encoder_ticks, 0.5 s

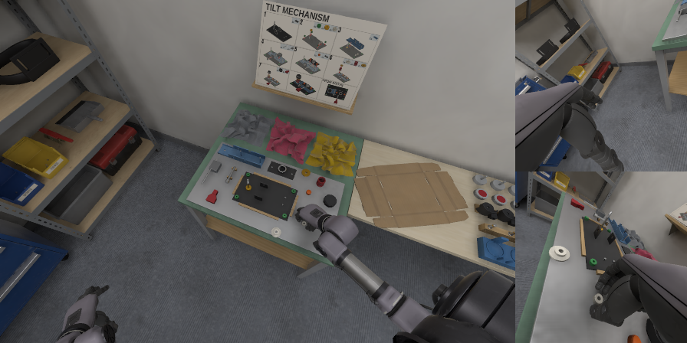R joints -27 14 104 9 -38 5, 321 -344 791, 2 0 -100, 100 0 2, 27, tips 15 26 124, 22 68 125, 5 68 125, -11 40 66, -27 38 60. L joints -5 14 106 11 -63 4, 456 339 888, 0 0 -100, -100 0 0, 96, tips 15 12 123, 26 -105 124, 5 -106 125, -16 -106 122, -40 -102 103. Torso joints 571. Base. Head -36 60. Camera 214 -39 1668, 41 -29 -87, -58 -81 0
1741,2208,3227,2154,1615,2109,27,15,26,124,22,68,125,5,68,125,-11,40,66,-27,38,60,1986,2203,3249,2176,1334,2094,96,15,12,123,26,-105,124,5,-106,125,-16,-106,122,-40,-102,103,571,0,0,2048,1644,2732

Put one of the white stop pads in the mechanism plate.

1740,2207,3225,2154,1617,2109,0,17,46,121,22,55,124,5,56,123,-11,40,63,-27,38,57,1986,2203,3250,2177,1333,2095,96,15,12,123,26,-105,124,5,-106,125,-16,-106,122,-40,-102,103,571,0,0,2048,1645,2732
